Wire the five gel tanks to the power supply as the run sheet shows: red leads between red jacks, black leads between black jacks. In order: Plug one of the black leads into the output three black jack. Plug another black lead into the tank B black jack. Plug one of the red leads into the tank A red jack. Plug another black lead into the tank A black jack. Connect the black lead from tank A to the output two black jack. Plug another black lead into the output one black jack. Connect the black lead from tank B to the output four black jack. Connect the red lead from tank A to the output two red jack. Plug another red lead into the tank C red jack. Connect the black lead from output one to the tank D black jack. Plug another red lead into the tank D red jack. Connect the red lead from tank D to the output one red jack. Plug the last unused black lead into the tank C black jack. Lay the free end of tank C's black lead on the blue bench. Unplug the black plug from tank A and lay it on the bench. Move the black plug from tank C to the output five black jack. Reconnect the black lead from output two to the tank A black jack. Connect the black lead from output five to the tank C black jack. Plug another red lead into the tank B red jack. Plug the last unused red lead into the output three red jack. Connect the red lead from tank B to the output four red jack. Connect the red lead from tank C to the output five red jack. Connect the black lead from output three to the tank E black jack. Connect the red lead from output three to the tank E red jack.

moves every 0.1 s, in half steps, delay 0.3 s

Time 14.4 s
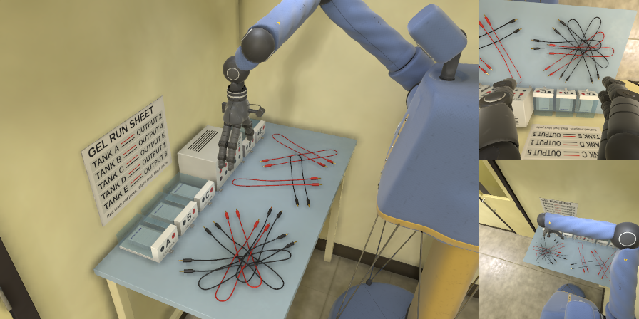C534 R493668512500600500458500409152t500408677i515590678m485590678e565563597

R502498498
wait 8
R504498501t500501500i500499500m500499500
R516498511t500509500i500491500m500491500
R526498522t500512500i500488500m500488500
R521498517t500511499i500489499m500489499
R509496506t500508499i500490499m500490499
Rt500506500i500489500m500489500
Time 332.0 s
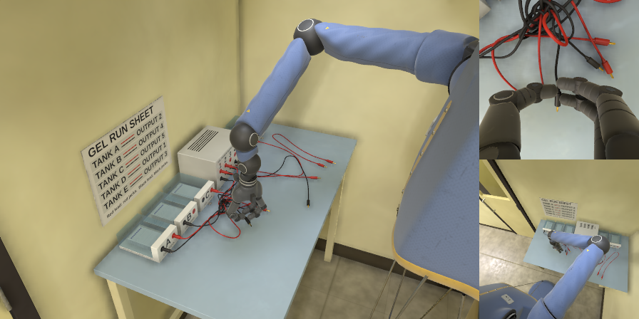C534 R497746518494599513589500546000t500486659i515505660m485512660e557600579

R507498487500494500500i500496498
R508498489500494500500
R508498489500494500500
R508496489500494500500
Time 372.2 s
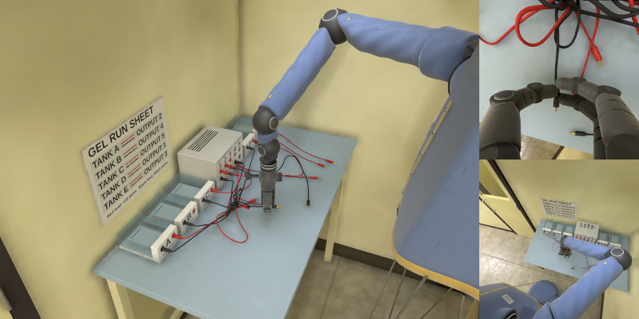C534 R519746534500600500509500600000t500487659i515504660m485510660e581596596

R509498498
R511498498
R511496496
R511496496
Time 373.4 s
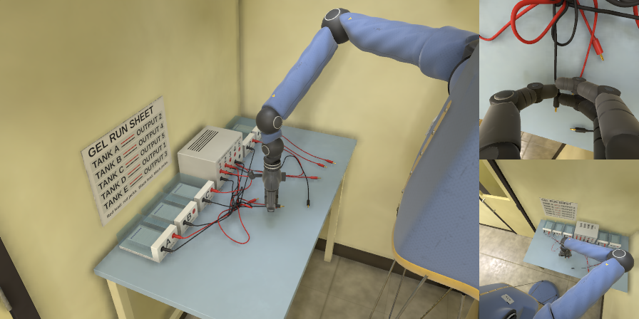C534 R522746534500600499509500600000t500487659i515503659m485510660e584596597

R513498497
R513498497
R513498497
R513498497
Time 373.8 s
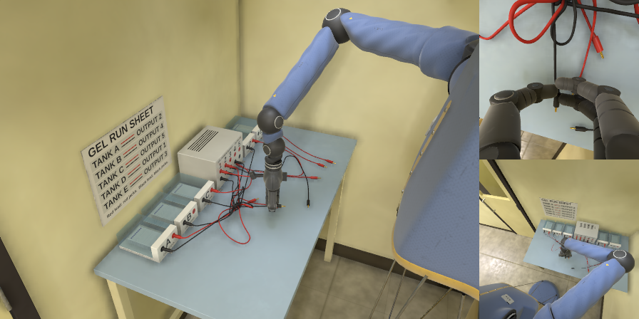C534 R523746534500600500509500600000t500487659i515503659m485510660e585596597

R515498497
R515498497
R515498497
R515498499
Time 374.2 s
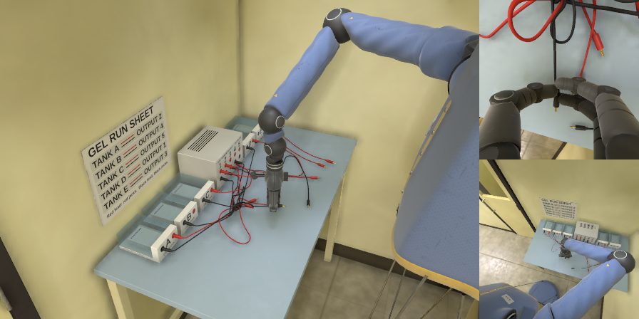C534 R524746534500600500509500600000t500487659i515503659m485510660e585596598

R515498499
R517500497
R517500497
R498498498
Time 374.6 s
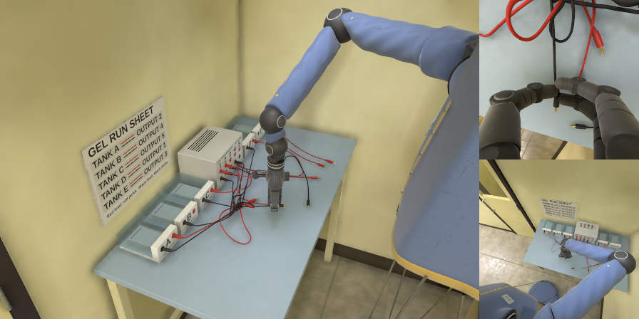C534 R525745534500600500509500600000t500487659i515503659m485510660e586596598

hold
hold
hold
hold
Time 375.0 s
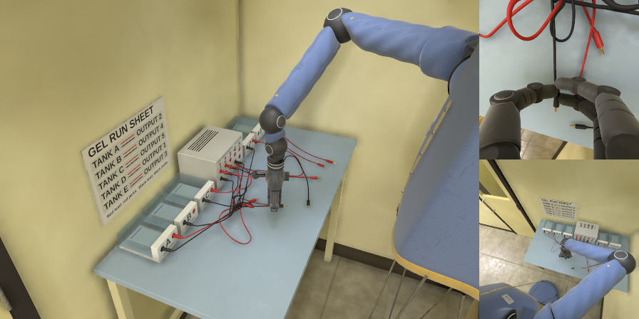C534 R525745534500600500509500600000t500487659i515503659m485510660e586596598

hold
hold
R489496485502506500500
R471492474502514500500
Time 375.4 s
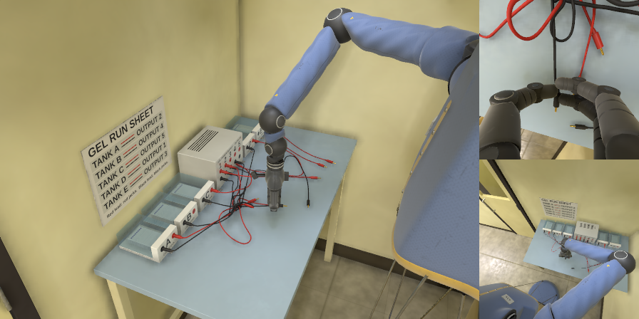C534 R525745534500600500509500600000t500487659i515503659m485510660e586596598

R460490467500528500500
R456488464500540500500
R458490465500546500500
R462492466500548500500
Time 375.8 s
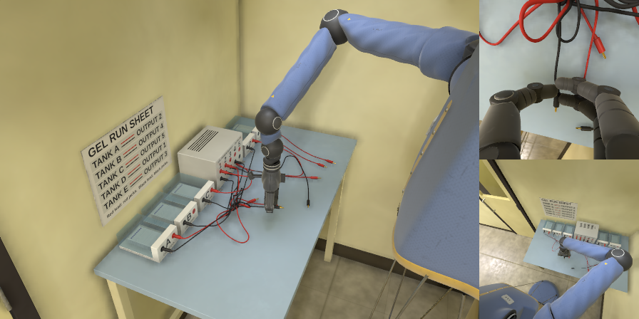C534 R520745530500600500517500599000t500487659i515503659m485510660e582596596

R468492465500548500500
R472492468502548500500e473512482
R470494465502548500500
R472496468500546500500
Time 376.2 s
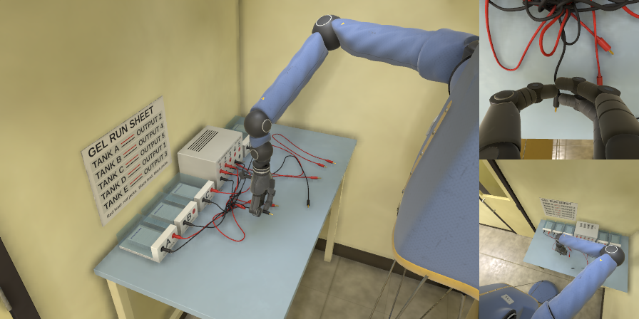C534 R511743523500600499551500586000t500487659i515503659m485510660e575600592

R472496470500546500500
R469496471502548500500
R466494475502548500500
R464496478500548502500
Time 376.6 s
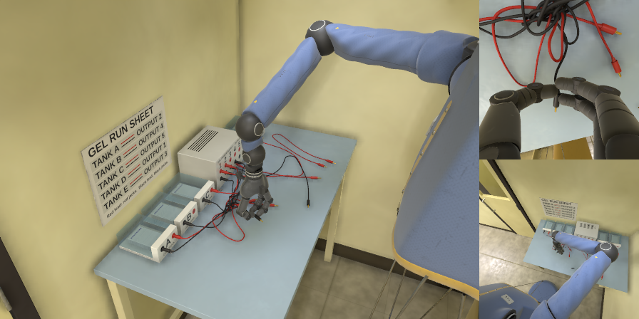C534 R505742517500600500579500562000t500487659i515503659m485510660e569603587

R459496479500546502500
R457496483502546500500e472514476
R450496484500546500500e471514474
R448498485500544500500e473516474
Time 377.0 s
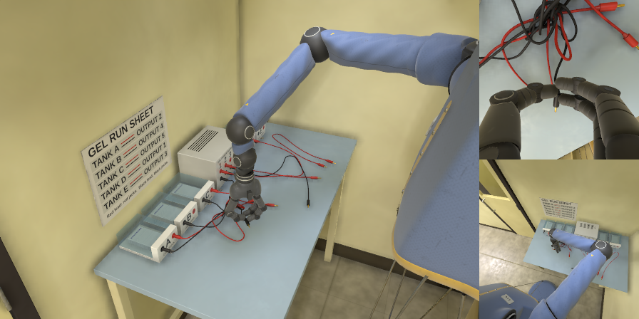C534 R497742512500600500596500529000t500487659i515503659m485510660e564608583

R453498488502532500500
R463498490502520500500
R481496494
hold
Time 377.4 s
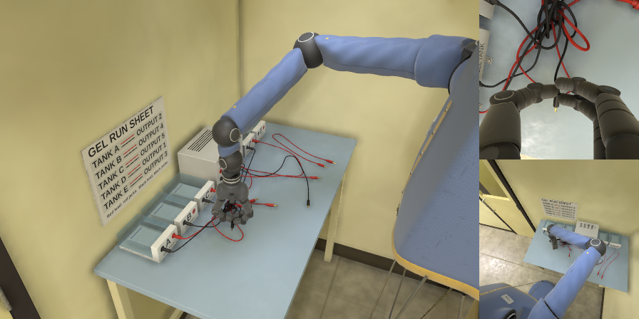C534 R486742509500600500600500495000t500487659i515503659m485510660e557611578

R500496498500500502500t500507496i500496498m500495498
Rt500505497i500498499m500496499
hold
hold
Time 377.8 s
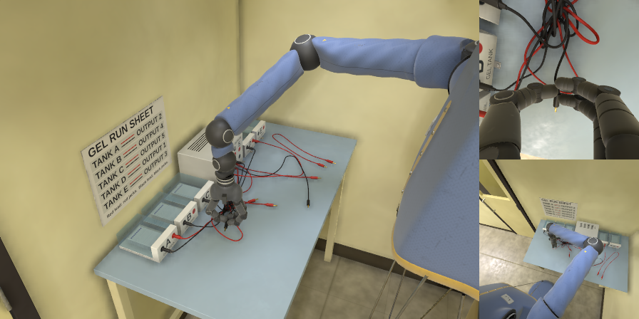C534 R482742508500600500599500489000t500487659i515503659m485510660e555612575

R499498494500502500500
R500498492500504500500
R498496491502504500500
R498496491502504500500t500507497i500496498m500495498
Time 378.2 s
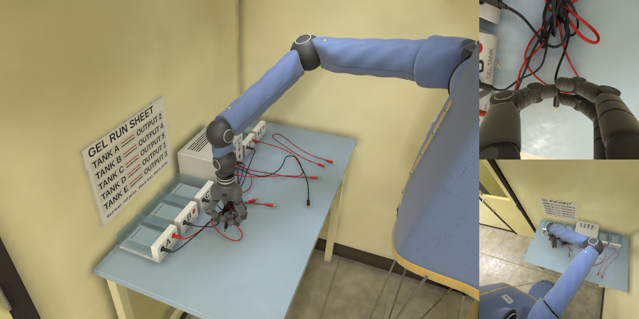C534 R482742508500600500599500489000t500486659i515503660m485510660e555612575

R498496489500504500500
R498498489500504500500t500505497i500497498m500496498
R498498491500504500500m500495498
R498496491500504500500
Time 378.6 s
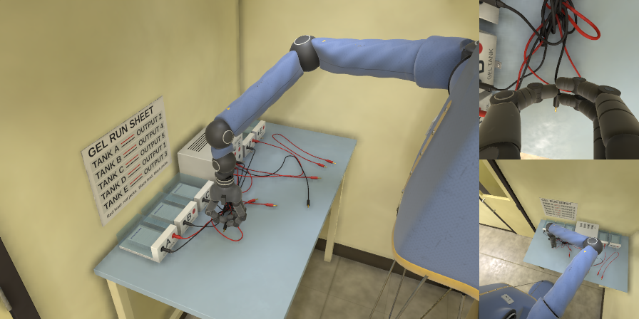C534 R481742507500600500599500485000t500487660i515503660m485510660e554612574

R500496490500506500500
R500498490t500506496i500496498
R498498489500504500500t500507495i500495497m500494497
R498498489502506500500t500508495m500493497
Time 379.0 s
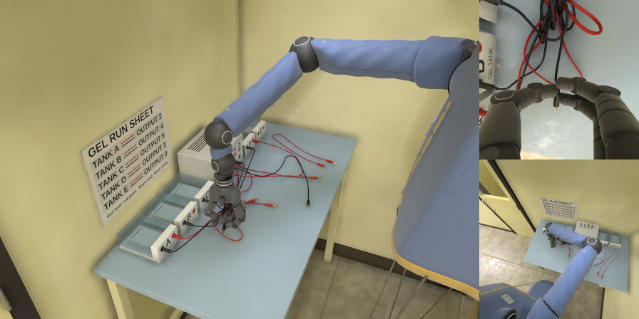C534 R481742506500600500598500482000t500487660i515504660m485510660e553613574

R498498489502504500500t500509495i500494497
R498498489500504500500t500510494i500494496m500492496
R500496490500504500500i500493496
R500496488500504500500
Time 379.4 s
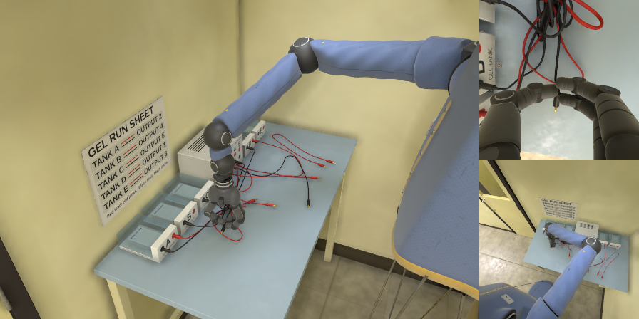C534 R480742504500600500597500478000t500487660i515503660m485510660e553613573

R498498487
R498498487
R498498487
R497498487
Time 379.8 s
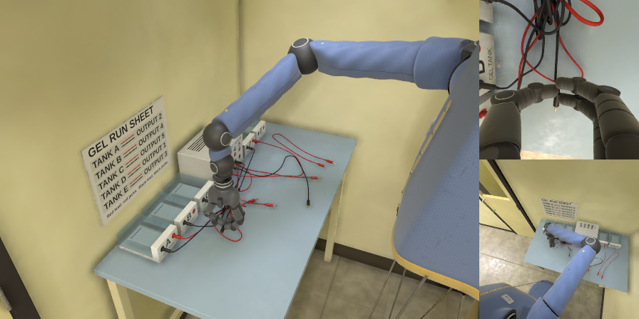C534 R480742503500600500597500474000t500487660i515503660m485510660e552614572

R497496485
R499496485
R499498485
R497498485
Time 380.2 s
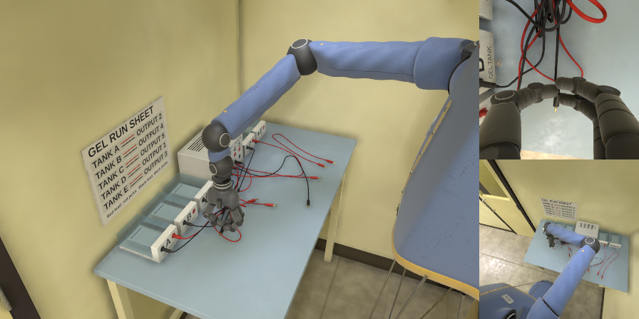C534 R479742502500600500597500474000t500487660i515503660m485510660e551614571

R497496485
R497496483
R498496481
R502496498
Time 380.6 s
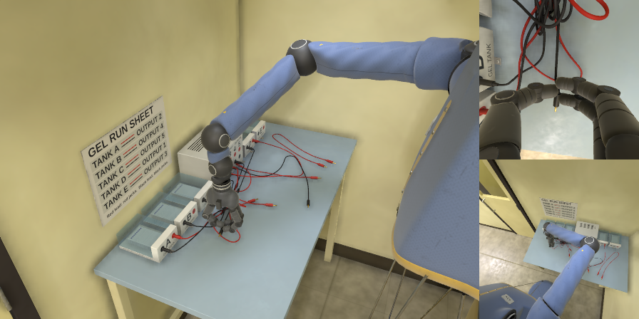C534 R479742501500600500597500474000t500487660i515503660m485510660e551615570

hold
hold
hold
hold
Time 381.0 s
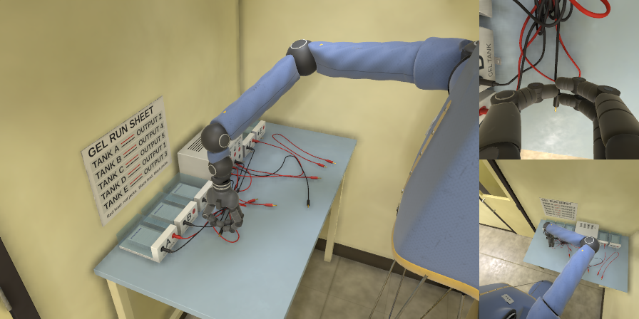C534 R479742502500600500597500474000t500487660i515503660m485510660e551615571

hold
hold
hold
hold
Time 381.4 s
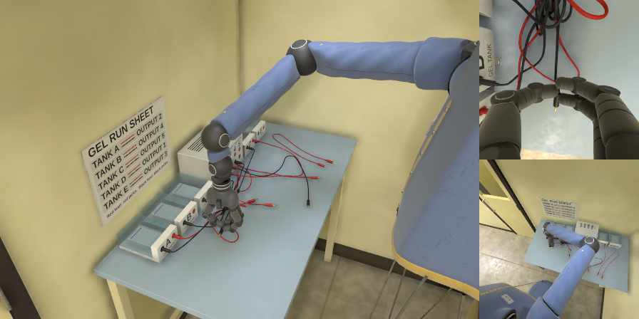C534 R479742501500600500597500474000t500487660i515503660m485510660e551614571

hold
hold
hold
hold
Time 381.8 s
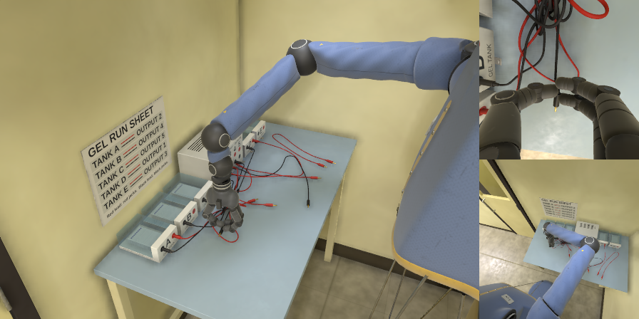C534 R479742501500600500597500474000t500487660i515503660m485510660e551614571

hold
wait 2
R500498490
hold
R500496490
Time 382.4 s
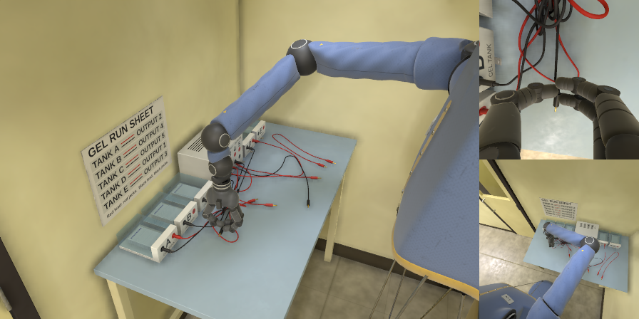C534 R479742501500600500597500474000t500487660i515503660m485510660e551614571

R498496487
hold
R498498487
R498496487
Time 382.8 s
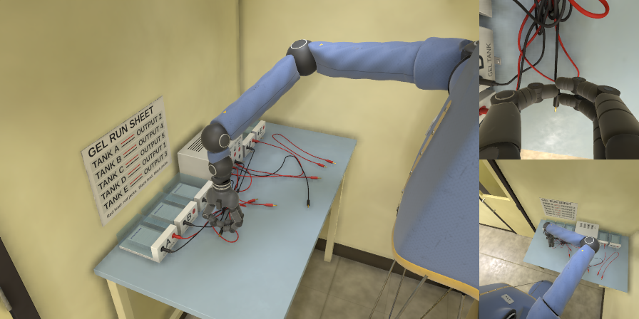C534 R479742501500600500597500474000t500487660i515503660m485510660e551615571

R499496485
R499496485
R499496485
R497496485
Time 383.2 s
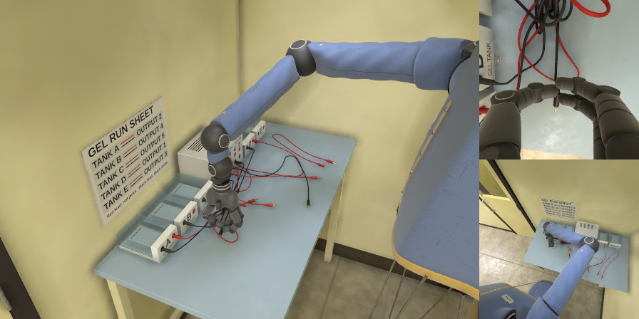C534 R479742501500600500597500474000t500487660i515503660m485510660e550615570

R497496483
hold
R497496483
hold
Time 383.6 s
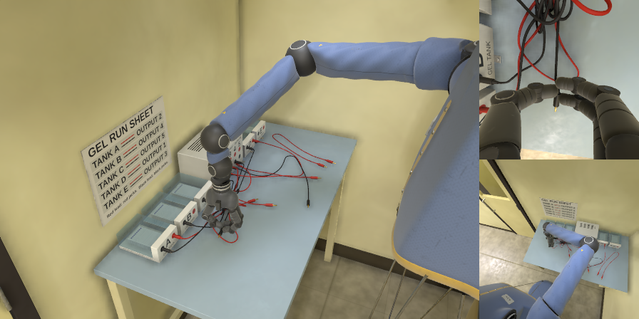C534 R479742500500600500597500474000t500487660i515503660m485510660e550615570

R497496483
hold
R497496483
hold
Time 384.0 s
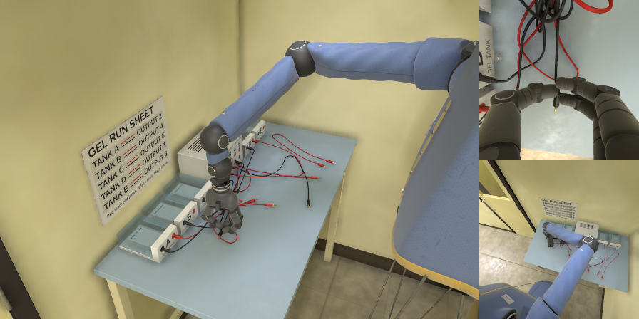C534 R478742499500600500597500474000t500487660i515503660m485510660e550615569

R497496483
R497496483
R497496483
hold
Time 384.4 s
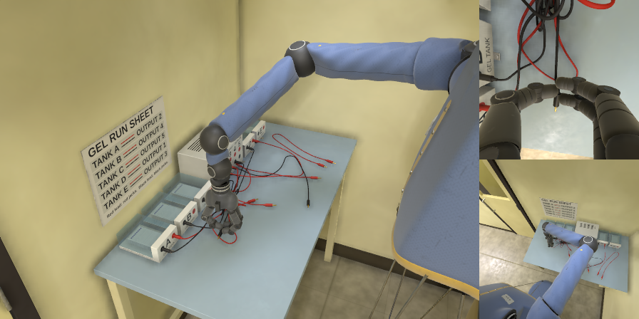C534 R478742499500600500597500474000t500487660i515503661m485510660e549615569

R497496483
hold
R497496483
R497496483
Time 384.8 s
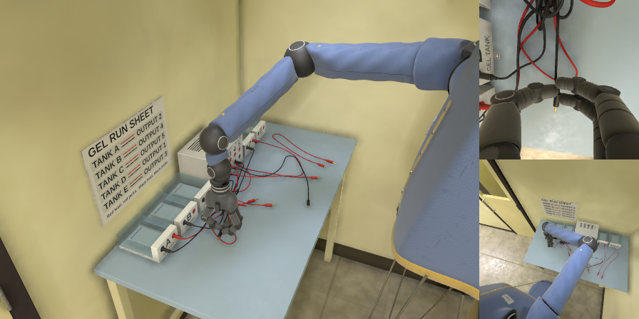C534 R478742498500600500597500474000t500487660i515503661m485510660e549615568

R497496483
R495496483
R495496483
R497496483
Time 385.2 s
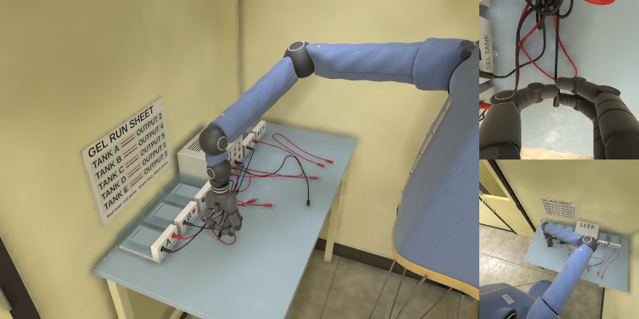C534 R478742497500600500597500474000t500487660i515503661m485510660e548615568

R498494481
hold
R497496483
R497496483
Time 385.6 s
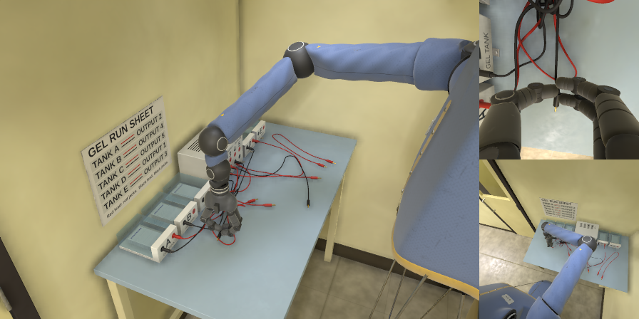C534 R478742497500600500597500474000t500487660i515503661m485510660e548615567

R495496483
R495496483
R498496481
hold
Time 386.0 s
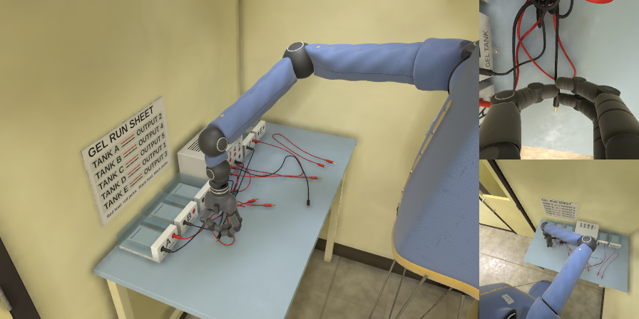C534 R477742496500600500597500474000t500487660i515503661m485510660e548616567

R497494483
R495494483
R495496483
R497496483
